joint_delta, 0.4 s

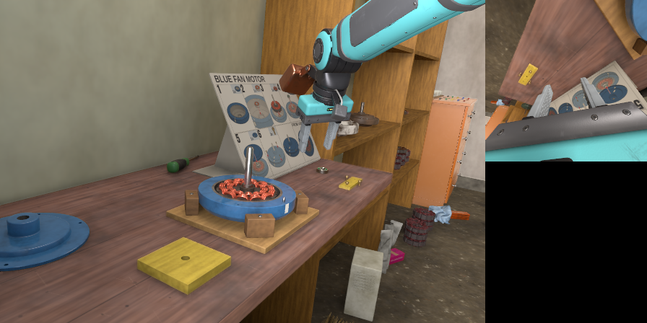R joints 45 -2 108 -3 53 -7, 509 -464 120, 22 -29 -93, 61 79 -10, 55. Camera 182 353 297, 52 -81 -26, -83 -55 7

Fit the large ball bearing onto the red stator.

R557605413522479502500
